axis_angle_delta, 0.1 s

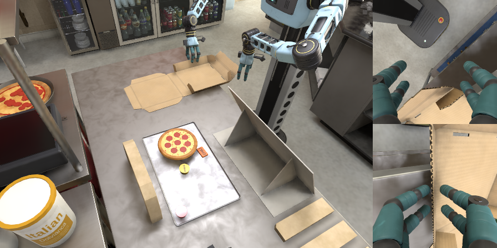R 454 -236 36, 10 47 -88, 0 88 47, 14, tips 19 -15 131, 19 15 131, -19 18 131, -19 -15 131. L 280 40 71, -13 -10 -99, 76 63 -16, 86, tips 19 51 131, 19 -51 131, -19 -51 131, -19 51 131. Base. Camera 1046 867 811, -30 -61 -73, -90 44 0

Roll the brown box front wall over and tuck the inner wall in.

right position: 0.0 0.0 0.0; rotation: -0.65 -0.74 0.16 0.1; gripper: 0.5; thumb: 0.0 0.5 0.0; index: 0.0 -0.5 0.0; middle: 0.0 -0.3 0.0; ring: 0.0 0.5 0.0
left position: 0.0 0.0 -1.1; rotation: -0.68 -0.73 0.05 0.1; gripper: 8.7; thumb: 0.0 0.0 0.0; index: 0.0 -0.1 0.0; middle: 0.0 -0.1 0.0; ring: 0.0 0.1 0.0
base: 0.0 0.0 0.0
